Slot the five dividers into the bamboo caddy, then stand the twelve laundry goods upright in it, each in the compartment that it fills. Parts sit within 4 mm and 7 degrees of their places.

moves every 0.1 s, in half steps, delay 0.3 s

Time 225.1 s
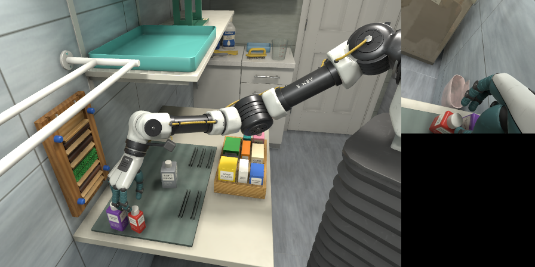C532 R451643391500600500449500414032t515523624i524570625m506570625r490540566l479539560e540597429

R504524499
R504530499
R504526499t500505500i500496500m500495500
R504518499
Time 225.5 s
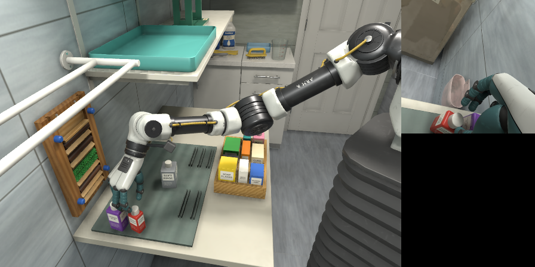C532 R451645391500600500449500414032t515523624i524570625m506570625r490540566l479539560e540597429

R502506500i500496500m500495500
Rt500504500i500496500m500495500
Rt500504500i500496500m500495500
Rt500504500i500496500m500495500
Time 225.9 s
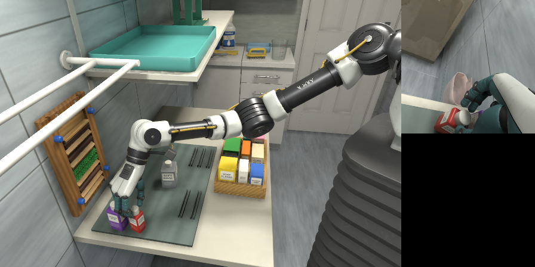C532 R451650391500600500449500414026t515526624i524568625m506567625r490540566l479539560e540598427

Rt500499500i500495500m500500499
Rt500501500i500499500m500499499
Rt500508498i499498499m500496498r500500499l500500499
Rt501515496i499496498m500493498r500500497l500500497
